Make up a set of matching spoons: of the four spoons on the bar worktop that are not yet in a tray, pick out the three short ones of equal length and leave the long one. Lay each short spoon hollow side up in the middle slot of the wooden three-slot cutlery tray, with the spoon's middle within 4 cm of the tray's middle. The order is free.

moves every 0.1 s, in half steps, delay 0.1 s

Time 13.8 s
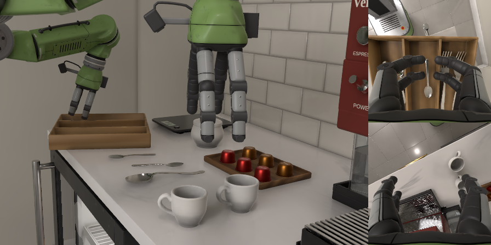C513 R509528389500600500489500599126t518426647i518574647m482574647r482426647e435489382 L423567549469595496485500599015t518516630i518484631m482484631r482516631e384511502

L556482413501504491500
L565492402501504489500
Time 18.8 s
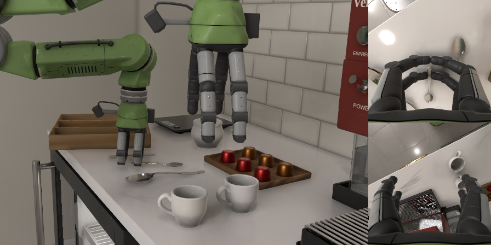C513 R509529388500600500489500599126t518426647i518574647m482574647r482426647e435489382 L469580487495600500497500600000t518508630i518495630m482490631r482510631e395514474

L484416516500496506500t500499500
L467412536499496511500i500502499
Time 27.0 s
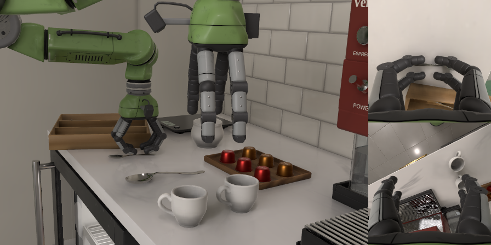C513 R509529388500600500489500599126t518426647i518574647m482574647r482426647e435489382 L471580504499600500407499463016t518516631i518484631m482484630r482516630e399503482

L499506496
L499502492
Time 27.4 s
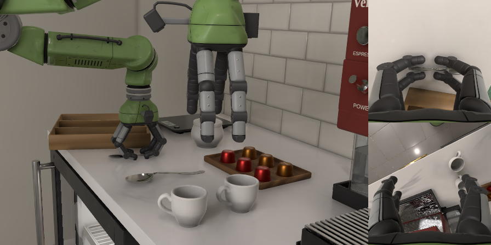C513 R509529388500600500489500599126t518426647i518574647m482574647r482426647e435489382 L471583504500600500407500463016t518516631i518484631m482484630r482516630e399504482

L503500484
L502498487
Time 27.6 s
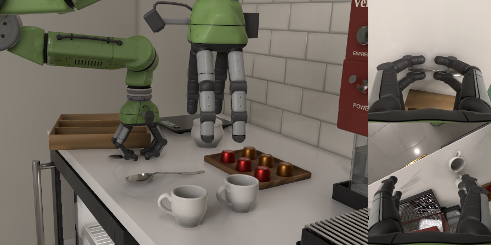C513 R509529388500600500489500599126t518426647i518574647m482574647r482426647e435489382 L472583502500600500407500463016t518516631i518484631m482484630r482516630e399504481

L499484492500498500500
L497470499500492500500
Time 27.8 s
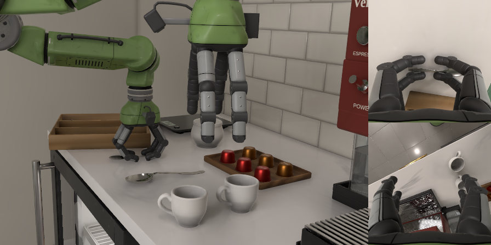C513 R509529388500600500489500599126t518426647i518574647m482574647r482426647e435489382 L473583500500600500407500463016t518516631i518484631m482485630r482516630e400504480

L498470501500478500500
L498478501499464498500
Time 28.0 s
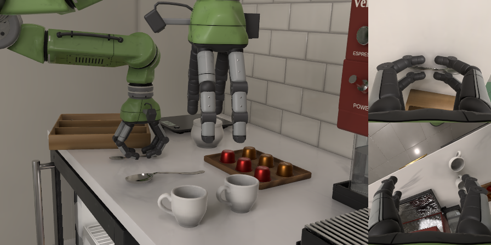C513 R509529388500600500489500599126t518426647i518574647m482574647r482426647e435489382 L473580500500600500408500461016t518516631i518484631m482485630r482516630e399503480

L499482503499454498500
L502482506497448499500
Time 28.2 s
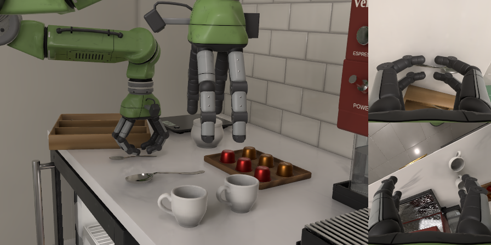C513 R509529388500600500489500599126t518426647i518574647m482574647r482426647e435489382 L473578500500600500413500450016t518516631i518484631m482485630r482516630e399501480

L506484506497444499500
L506488506499446498500
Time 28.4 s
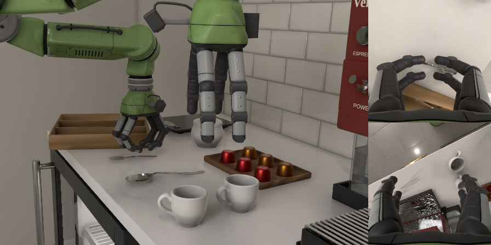C513 R509529388500600500489500599126t518426647i518574647m482574647r482426647e435489382 L473576500501600499424500435016t518516631i518484631m482485630r482516630e399499480

L507490508499446498500
L509490510499446498500
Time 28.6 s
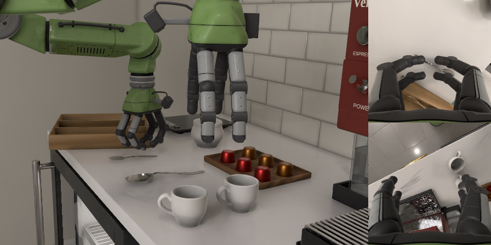C513 R509529388500600500489500599126t518426647i518574647m482574647r482426647e435489382 L475575501501600499439500421016t518516631i518484631m482485630r482516630e400498481

L511492509499446498500
L511496509499446498500
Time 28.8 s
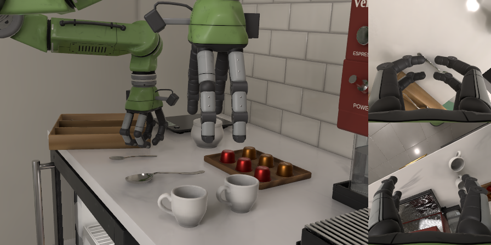C513 R509529388500600500489500599126t518426647i518574647m482574647r482426647e435489382 L476574502502600499456500410016t518516631i518484631m482485630r482516630e401497481

L511496509499446498500
L511496509499446498500
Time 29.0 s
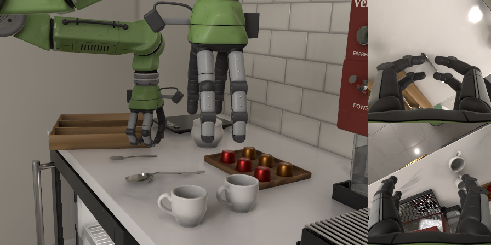C513 R509529388500600500489500599126t518426647i518574647m482574647r482426647e435489382 L478574503503600499474500403016t518516631i518484631m482485630r482516630e402497482

L511498509499446498500
L509498510501446497500
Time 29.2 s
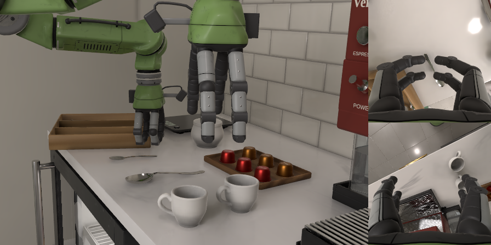C513 R509529388500600500489500599126t518426647i518574647m482574647r482426647e435489382 L479573504503600500494500400016t518516631i518484631m482485630r482516630e404496482

L509498508501452497500
L506498506501460497500
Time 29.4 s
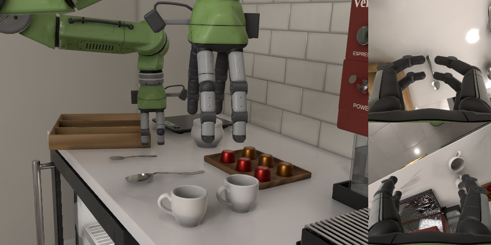C513 R509529388500600500489500599126t518426647i518574647m482574647r482426647e435489382 L481573505504600501513500401016t518516631i518484631m482485630r482516630e405495483

L506498506499472498500
L506498505499482498500
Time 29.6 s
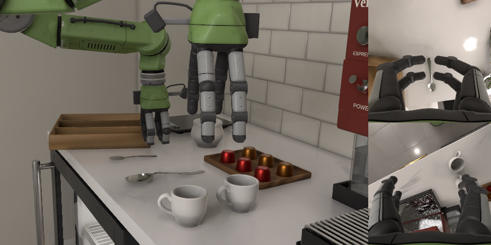C513 R509529388500600500489500599126t518426647i518574647m482574647r482426647e435489382 L482573506504600502528500404016t518516631i518484631m482485630r482516630e406495483

L503498503
hold
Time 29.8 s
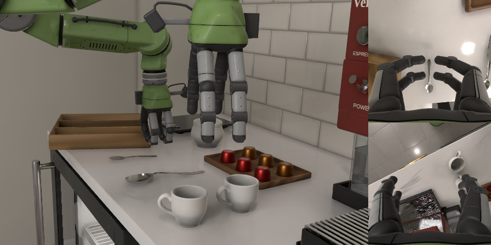C513 R509529388500600500489500599126t518426647i518574647m482574647r482426647e435489382 L483573506505600501535500406016t518516631i518484631m482485630r482516630e407494484

L496498501500500500500
hold
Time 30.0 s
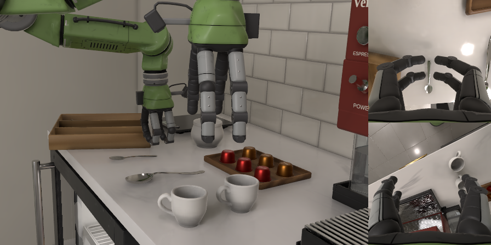C513 R509529388500600500489500599126t518426647i518574647m482574647r482426647e435489382 L483574506505600502536500407016t518516631i518484631m482485630r482516630e407494484

hold
L496516501
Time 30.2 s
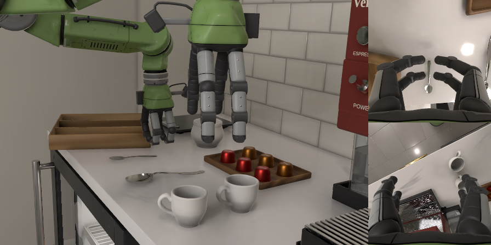C513 R509529388500600500489500599126t518426647i518574647m482574647r482426647e435489382 L483573506504600502536500407016t518516631i518484631m482485630r482516630e408494484

L498532501
L497538499
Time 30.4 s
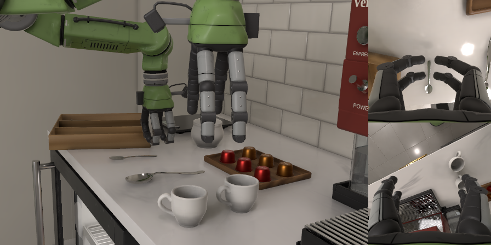C513 R509529388500600500489500599126t518426647i518574647m482574647r482426647e435489382 L483575506504600502536500407016t518516631i518484631m482485630r482516630e408494484

L497532499
L496524499501502497500
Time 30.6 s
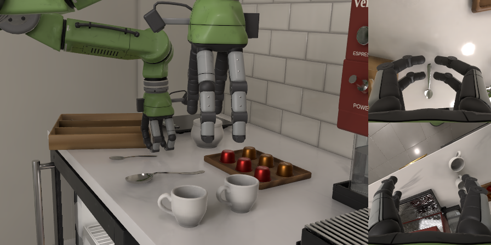C513 R509529388500600500489500599126t518426647i518574647m482574647r482426647e435489382 L483579506504600501536500407016t518516631i518484631m482485630r482516630e409496484

L496514499
L494506500
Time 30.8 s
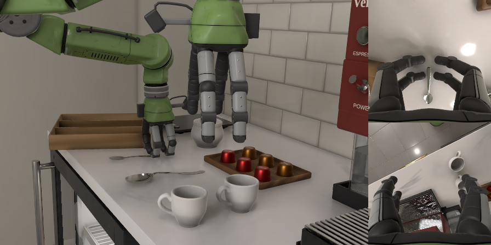C513 R509529388500600500489500599126t518426647i518574647m482574647r482426647e435489382 L484582506505600502536500407016t518516631i518484631m482485630r482516630e409497484

hold
hold
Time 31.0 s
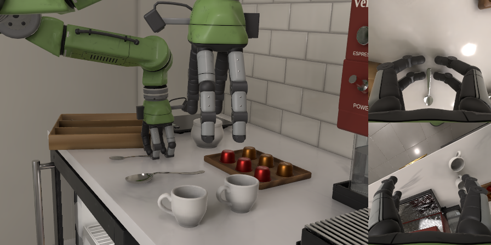C513 R509529388500600500489500599126t518426647i518574647m482574647r482426647e435489382 L484582506505600502535500406016t518516631i518484631m482485630r482516630e409498484

Lm500499501r500501501
Lt500496500i500503500m500502501r500498501
Lt500494500i500505500m500504501r500496501
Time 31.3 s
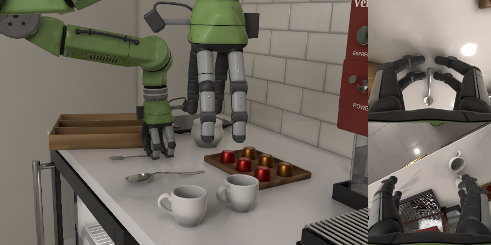C513 R509529388500600500489500599126t518426647i518574647m482574647r482426647e435489382 L484582506505600502535500406016t518516631i518484631m482485630r482516630e409498484

Li500505500
Lt500496500i500505500m500505500r500495500
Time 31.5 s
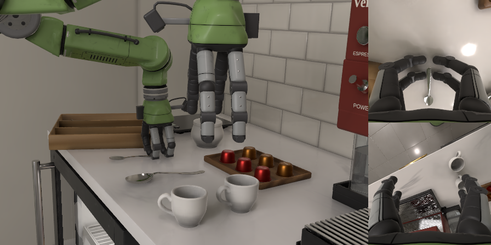C513 R509529388500600500489500599126t518426647i518574647m482574647r482426647e435489382 L484582506505600502535500406008t518512631i518487631m482487630r482513630e409498484

Lt500497500i500505500m500505500r500495500
Lt500497500i500505500m500505500r500495500
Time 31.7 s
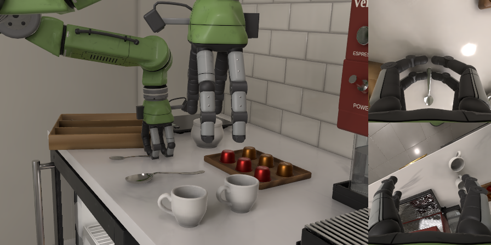C513 R509529388500600500489500599126t518426647i518574647m482574647r482426647e435489382 L484582506505600502535500406004t518509631i518490631m482489630r482511630e409498484

Lt500496500i500505500m500500501r500500501
Lt500496500i500504500
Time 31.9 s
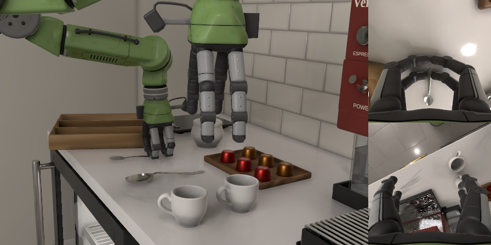C513 R509529388500600500489500599126t518426647i518574647m482574647r482426647e435489382 L484582506505600502535500406000t518508631i518493631m482490631r482510631e409498484

Lt500500498i500503498m500504498r500496498
L496494499t500500498
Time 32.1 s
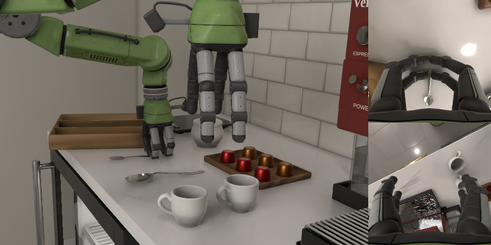C513 R509529388500600500489500599126t518426647i518574647m482574647r482426647e435489382 L484582506505600502535500406000t518506632i518493632m482490631r482510631e409498484

L496482499e497504499
L496460499e489512497
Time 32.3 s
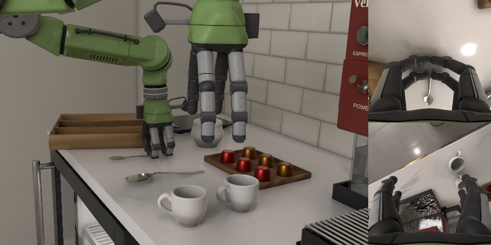C513 R509529388500600500489500599126t518426647i518574647m482574647r482426647e435489382 L483582506505600502535500406000t518508630i518494630m482490631r482510631e409497484

L495440504501502497500e482518497
L488420514502506493500e471522501
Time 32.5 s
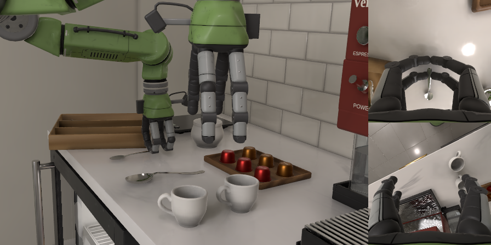C513 R509529388500600500489500599126t518426647i518574647m482574647r482426647e435489382 L484577506505600502535500406000t518508630i518494630m482490631r482510631e407499483

L476412531503510491500e463518508
L461432561503512489500e456520520
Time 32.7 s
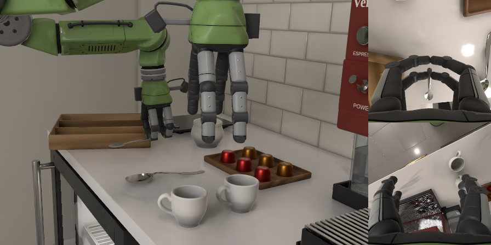C513 R509529388500600500489500599126t518426647i518574647m482574647r482426647e435489382 L483568508509600503533500406000t518508630i518494630m482490631r482510631e404502483

L447464586503512489500
L439490599503512489500
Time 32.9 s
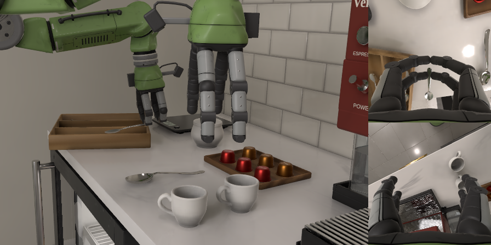C513 R509529388500600500489500599126t518426647i518574647m482574647r482426647e435489382 L478562515513599504529500404000t518508630i518494630m482490631r482510631e399504485

L440498601503512489500
L440502601503510489500
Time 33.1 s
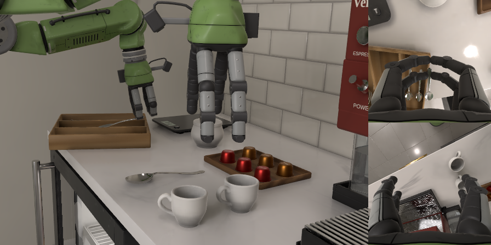C513 R509528388500600500489500599126t518426647i518574647m482574647r482426647e435489382 L472562526518598504524500403000t518508630i518494630m482490631r482510631e393507488

L443502598503510489500
L447502586503510489500
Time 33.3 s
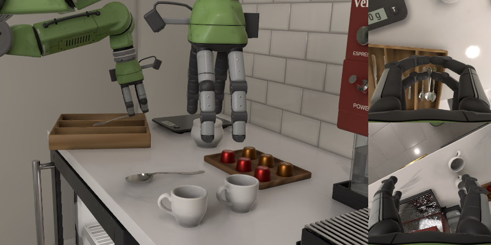C513 R509529389500600500489500599126t518426647i518574647m482574647r482426647e435489382 L466562536522597504521500402000t518508630i518494630m482490631r482510631e388509492

L457500570503508491500
L466500553
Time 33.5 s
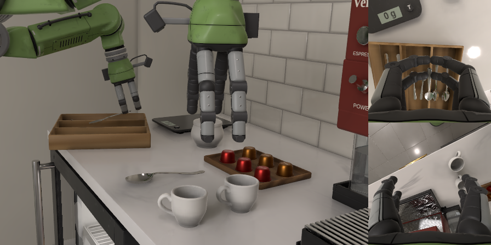C513 R509528389500600500489500599126t518426647i518574647m482574647r482426647e435489382 L462562545526596504517499401000t518508630i518494630m482490631r482510631e384511496

L477500534
L488500516500500500500
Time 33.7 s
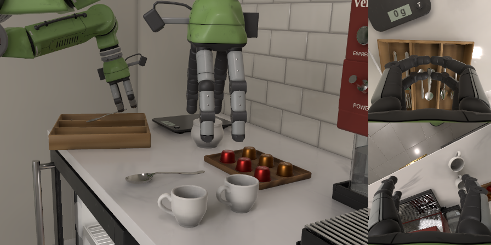C513 R509528389500600500489500599126t518426647i518574647m482574647r482426647e435489382 L458562550527596504516500401000t518508630i518494630m482490631r482510631e382512498

L495498506
hold
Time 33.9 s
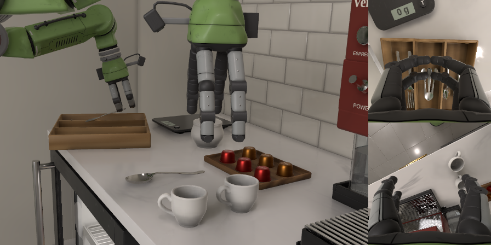C513 R509528389500600500489500599126t518426647i518574647m482574647r482426647e435489382 L458562551527596504516500401000t518508630i518494630m482490631r482510631e382511499

hold
hold
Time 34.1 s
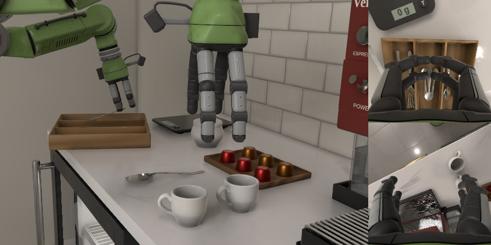C513 R509529389500600500489500599126t518426647i518574647m482574647r482426647e435489382 L458562551527596504516500401000t518508630i518494630m482490631r482510631e382511499

hold
L499498496
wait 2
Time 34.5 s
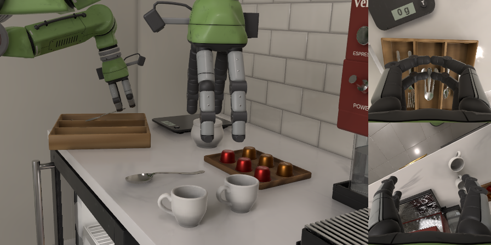C513 R509528389500600500489500599126t518426647i518574647m482574647r482426647e435489382 L458562551527596504516500401000t518508630i518494630m482490631r482510631e382511499

hold
L499516498e503494501
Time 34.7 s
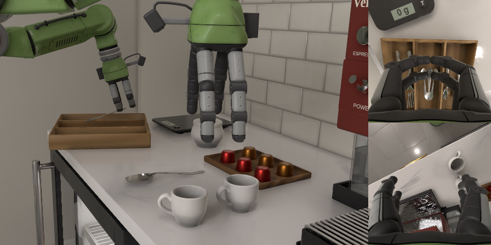C513 R509529389500600500489500599126t518426647i518574647m482574647r482426647e435489382 L458562551527596504516500401000t518508630i518494630m482490631r482510631e382511499

L499534498
L497542499501500502500
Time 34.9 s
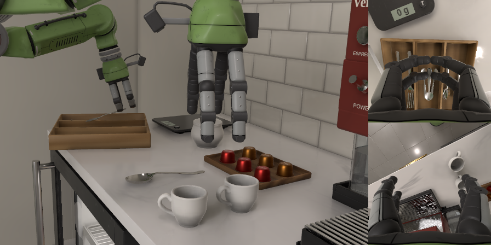C513 R509528388500600500489500599126t518426647i518574647m482574647r482426647e435489382 L458563551527596504516500401000t518508630i518494630m482490631r482510631e382511499

L498538501501498502500
L500526500
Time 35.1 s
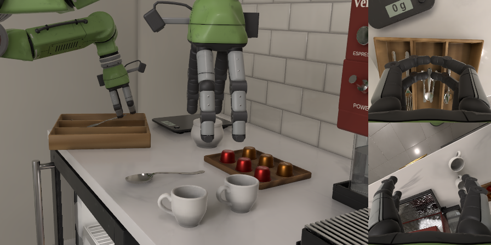C513 R509529388500600500489500599126t518426647i518574647m482574647r482426647e435489382 L458568551527596504516500401000t518508630i518494630m482490631r482510631e382512499

L497518499500500500500
hold
